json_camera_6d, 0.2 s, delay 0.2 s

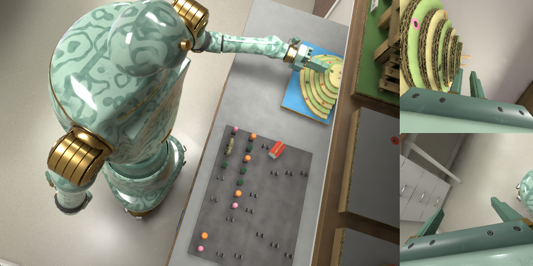R -603 169 1383, -63 -43 65, 76 -13 64, 110. L 472 -249 1204, 92 39 -4, 7 -26 -96, 17. Base. Camera 1945, 11 -34 -93
{"right": {"position": [-0.603, 0.169, 1.383], "rotation": [0.190, -0.894, -0.405, 0.757, -0.130, 0.641], "gripper": 0.110}, "left": {"position": [0.472, -0.249, 1.204], "rotation": [0.383, -0.884, 0.268, 0.068, -0.262, -0.963], "gripper": 0.017}, "base": [0.000, 0.000, 0.000]}

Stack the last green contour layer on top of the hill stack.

{"right": {"position": [-0.603, 0.169, 1.383], "rotation": [0.190, -0.894, -0.405, 0.757, -0.130, 0.641], "gripper": 0.110}, "left": {"position": [0.446, -0.211, 1.167], "rotation": [0.475, -0.872, -0.121, -0.144, 0.059, -0.988], "gripper": 0.017}, "base": [0.000, 0.000, 0.000]}
